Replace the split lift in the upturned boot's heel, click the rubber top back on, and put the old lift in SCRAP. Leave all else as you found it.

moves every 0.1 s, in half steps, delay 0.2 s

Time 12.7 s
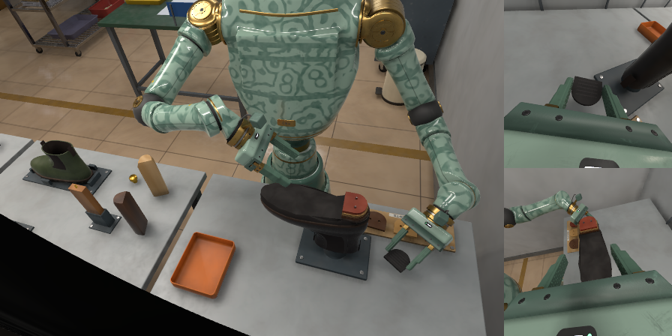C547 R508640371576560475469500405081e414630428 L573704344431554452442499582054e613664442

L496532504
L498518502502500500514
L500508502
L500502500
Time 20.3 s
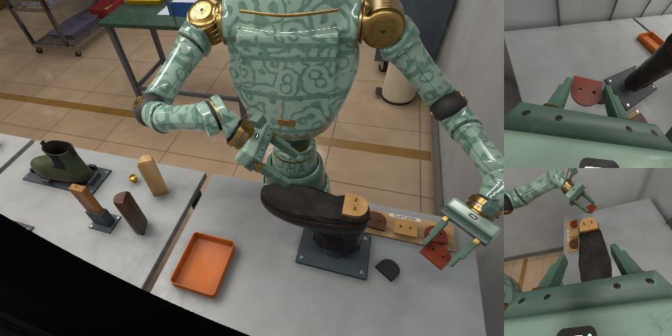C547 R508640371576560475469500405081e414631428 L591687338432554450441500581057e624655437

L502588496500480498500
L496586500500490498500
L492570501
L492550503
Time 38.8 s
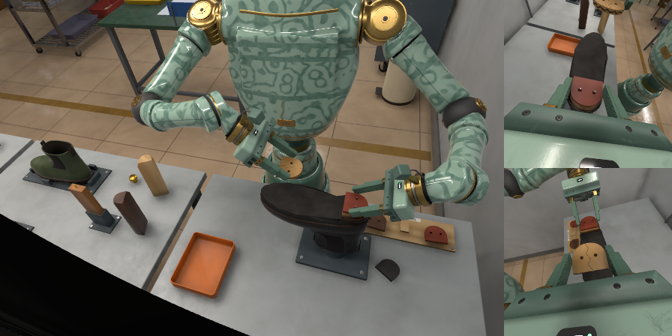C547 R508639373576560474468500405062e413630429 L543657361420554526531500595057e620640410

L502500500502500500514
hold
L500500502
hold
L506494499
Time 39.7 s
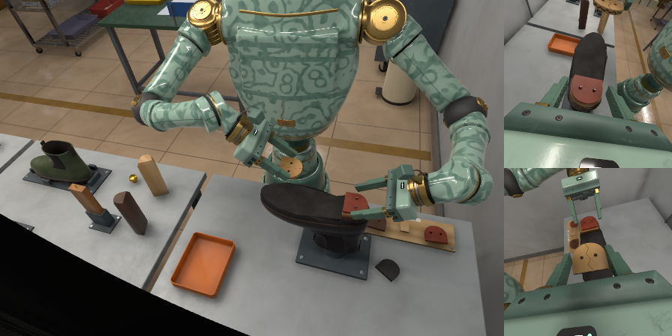C547 R508639373576560474468500405062e413630429 L545656360420554526531500595071e621639410

L578500471500474500500
L570518472500468500500e530504538
L561534473500464500500e523514543
L551548476500462498500e519520546
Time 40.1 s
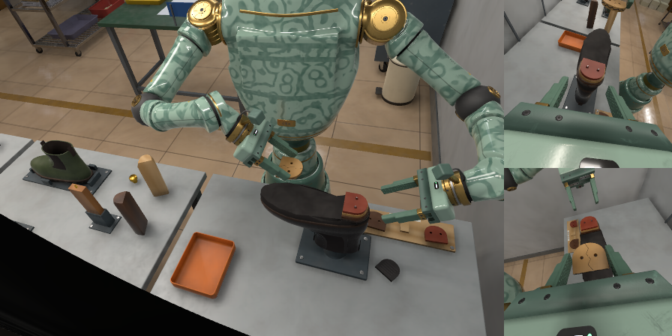C547 R508639373576560474468500405062e413630429 L560654354418554517520500598071e628634413

L542558481500464498500e513526548
L532566485500464500500
L522570486500462500500
L515572490498462500500
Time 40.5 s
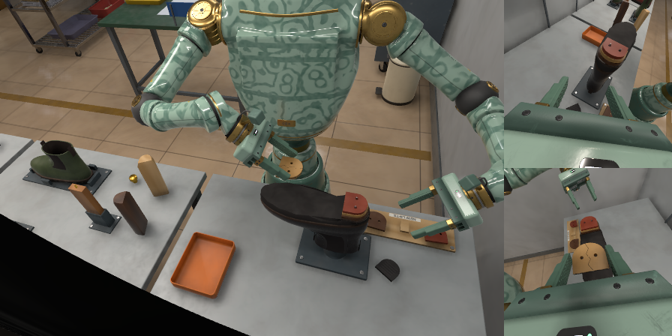C547 R508639373576560474468500405062e413630429 L572664349416554495493500600071e632639423

L509574493498464500500
L505576494500464498500
L500574496500464498500e471548547
L498576498498466500500
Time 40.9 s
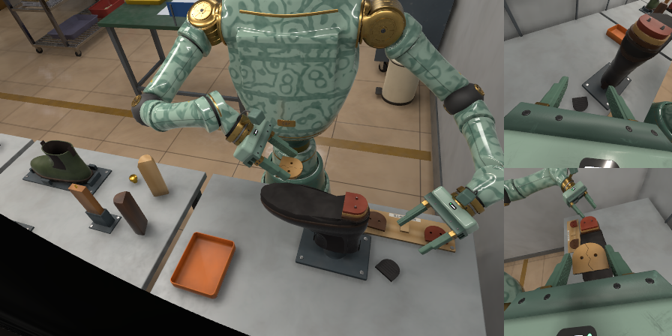C547 R508639373576560474468500405062e413630429 L576680346421554471466500594071e631647434

L494584501500470500500
L490584503500478498503
L487574505
L491556505
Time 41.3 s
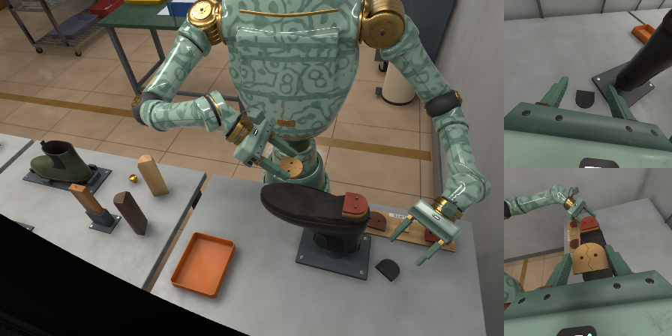C547 R508639373576560474468500405062e413630429 L576697345430554453444499583071e623657443

L494534503
L496518504
hold
hold
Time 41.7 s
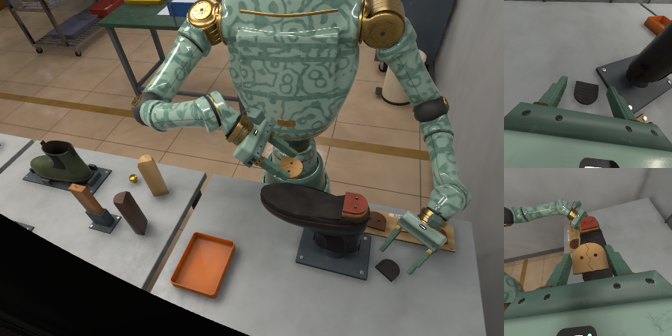C547 R508639373575560474468500405062e413630429 L574710346433554450440500580074e618662444

hold
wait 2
L496508498500500500495
L491518495500500500494
L489524493
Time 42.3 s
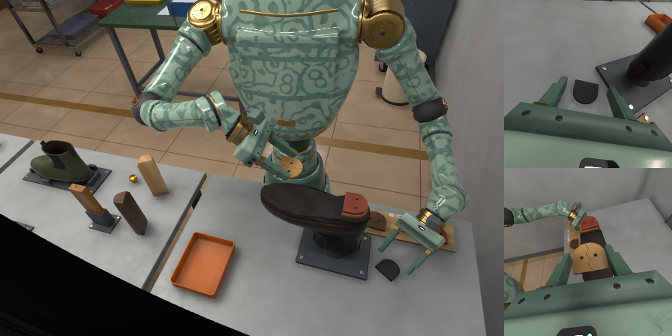C547 R508639373576560474468500405062e413630429 L573710346433554450440500580074e617662444

L493526495
L496522500
L498514500
L500506500
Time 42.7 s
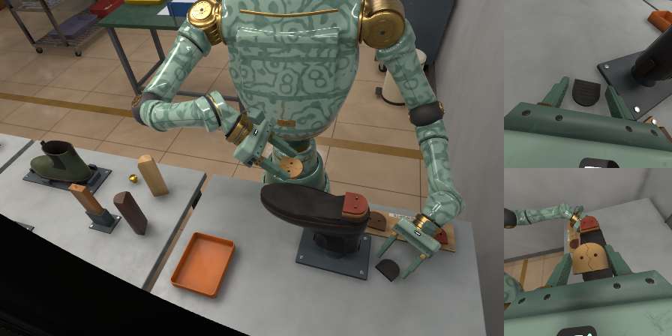C547 R508639373575560474468500405062e413630429 L571715345433554450440500580068e614664441

L500502500
hold
L500500502500500500475
hold
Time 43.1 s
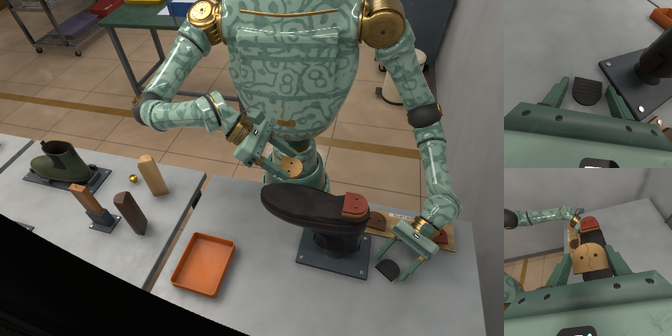C547 R508639373576560474468500405062e413630429 L571717345433554450440500580068e613664441

L500498500
L500498500
hold
hold
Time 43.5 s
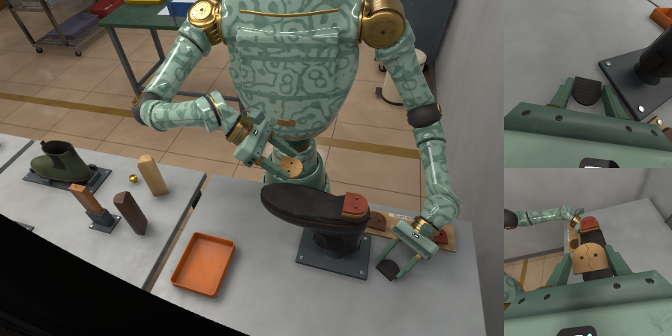C547 R508639373576560474468500405062e413630429 L571718345433554450440500580052e613664441

L500484500
L500466500e511496507
L500442502500504500500e521488506
L500422504500512500500
L498412504500522502500
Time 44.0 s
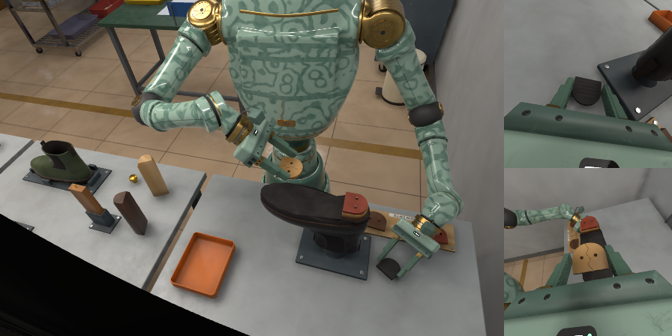C547 R508639373576560474468500405062e413630429 L571714344433555450440500580052e614664442

L495410507500532502500
L495410507500536502500
L495410509500538500500
L495410509500538500500
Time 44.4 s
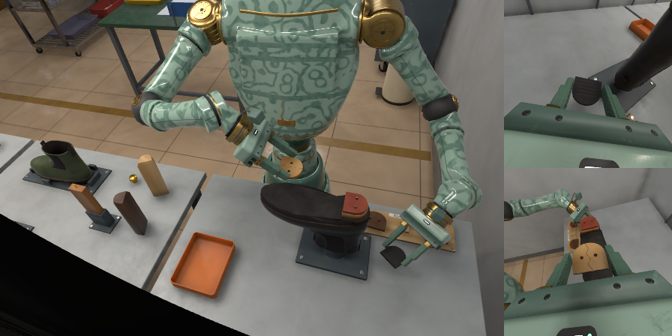C547 R508639373576560474468500405062e413630429 L571696346426554460453500588052e623656439

L495410511502538502500e518454452
L493410511502538502500e512456451
L488410513500538500500e508456449
L484412514500538500500
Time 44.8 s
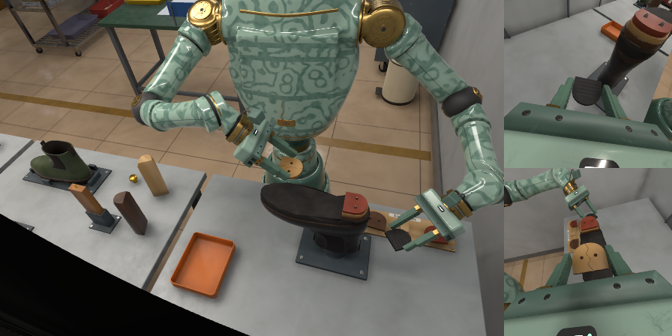C547 R508639373575560474468500405062e413630429 L570677348418554482479500598052e629646429

L478414518500536502500
L465422522500536502500
L451436527500536500500
L434460529502530500500
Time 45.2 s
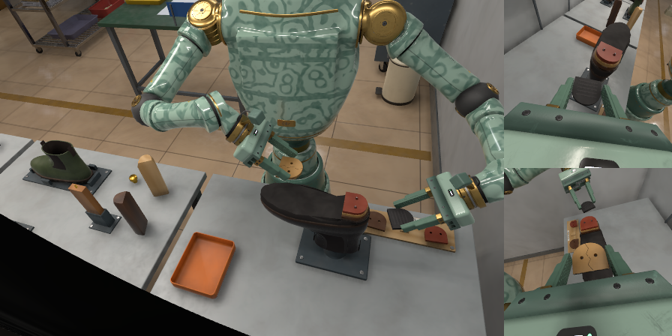C547 R508639373575560474468500405062e413630429 L566658351416555505506500600052e630636418

L422484531502524502500
L426502528500514502500
L441512524
L460512516
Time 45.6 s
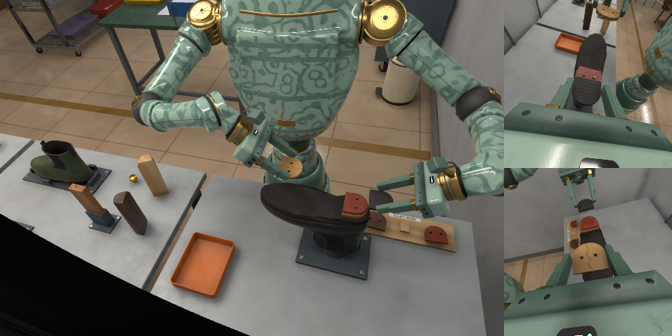C547 R508639373575560474468500405062e413630429 L553649357420554525529500596052e625634409

L477508509
L490504503
hold
hold
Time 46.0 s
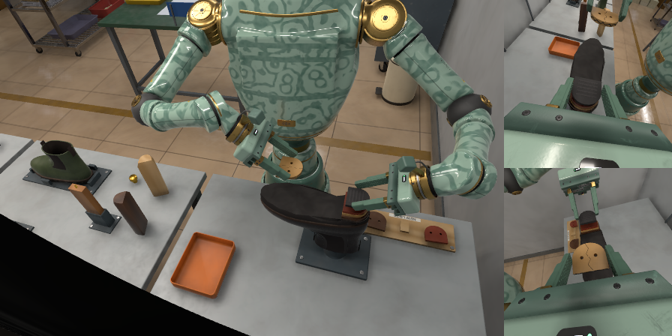C547 R508639373576560474468500405062e413630429 L543652361420554526531500595052e621638409

hold
L500506502
L500512504
L500514504
L500512502
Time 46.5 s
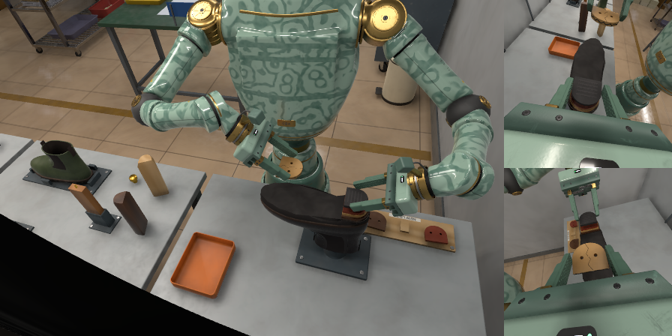C547 R508639373576560474468500405062e413630429 L543653361420554526531500595054e621638409

hold
L500502502
hold
hold
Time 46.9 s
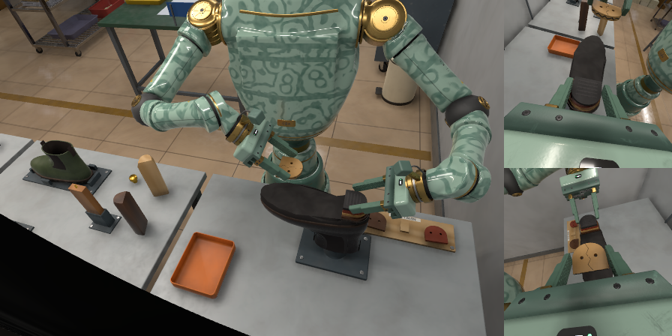C547 R508639373576560474468500405062e413630429 L543655361420554526531500595054e621639409

L500508500
L500512500e494508501
L500518502e494510503
L500522502e496508504
L500524502
L500528502
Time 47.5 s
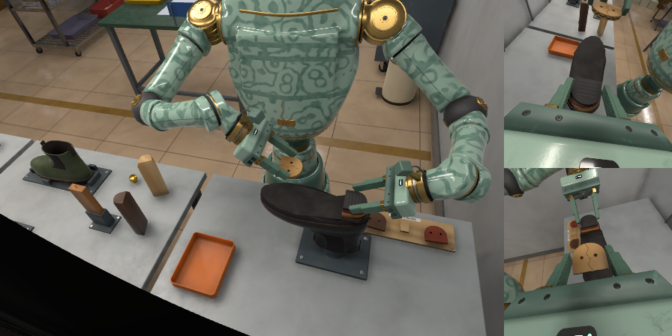C547 R508639373576560474468500405062e413630429 L543655361419553526531501595054e620640410

hold
hold
hold
hold
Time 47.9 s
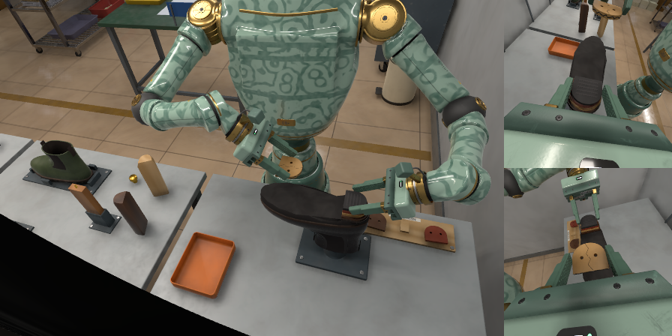C547 R508639373576560474468500405062e413630429 L543656361419552526531501595055e620640410

L500512502
L500504502
L500498502
L500494502
L500492502
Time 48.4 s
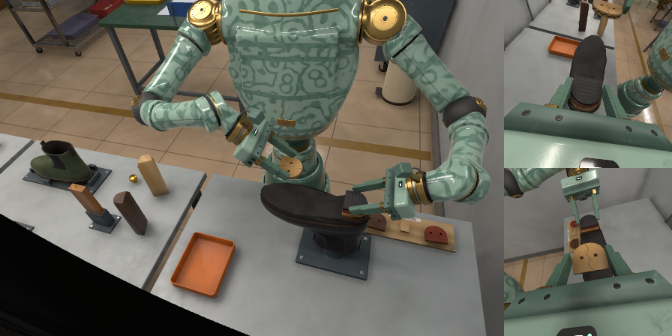C547 R508639373576560474468500405062e413630429 L543656361419553526531501595054e620640410

hold
hold
R483498506 L500492502502500500514
R462498512500502500500 L502490502
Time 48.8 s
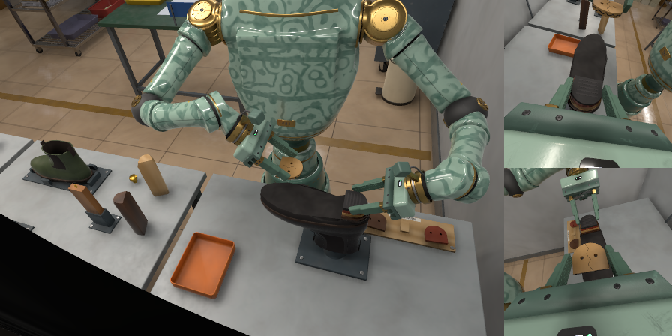C547 R508639373575560474468500405062e413630429 L543656361420555525531500595054e620640410

R438502517502508502500 L508482501
R418508517504514504500 L516478502500500500505
R406516514506518505500e443502562 L534464506
R400528509505522507500 L551454512500500500508
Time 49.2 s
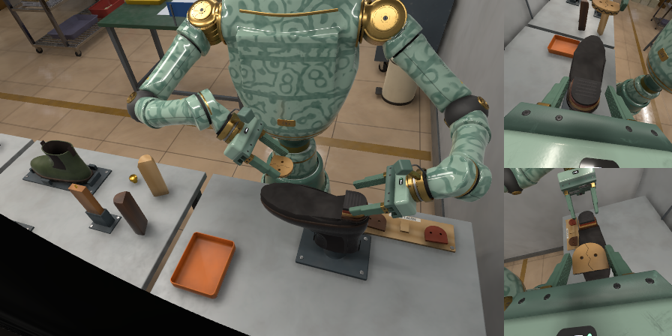C547 R500639375574561472465500406062e408630434 L543654361420554526531500595068e621639410

R401542501505526507500 L564450521
R406552493505526507500 L571452528502502500507
R413562484505526507500 L573458532
R420570477505526507500 L569464532
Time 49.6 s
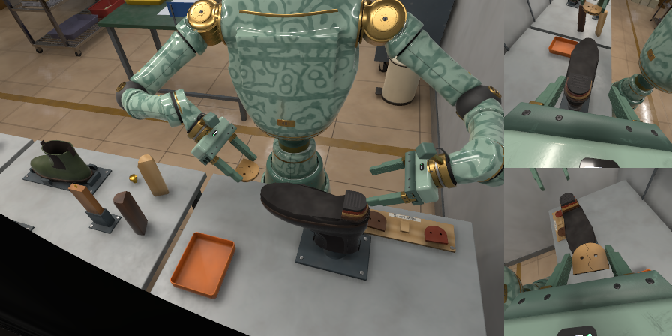C547 R479645377566565463450502413062e396630448 L553645364420554525530501595081e628633413

R430576474505526507500 L559472529500500500500e538470539
R435582468505528509500 L546480523
R444586465505528509500 L530488516
R450588462505526509500 L519494510
